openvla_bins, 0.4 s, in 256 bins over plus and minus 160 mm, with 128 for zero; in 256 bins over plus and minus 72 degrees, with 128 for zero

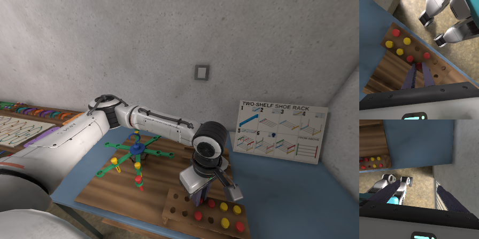R 393 201 113, 0 84 55, 90 24 -37, 128. L 65 258 393, 0 84 55, -84 30 -45, 20. Base. Camera 549, 0 -84 -55

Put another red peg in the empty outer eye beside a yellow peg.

128 128 128 128 128 128 255 125 74 93 128 125 127 0 128 128 128
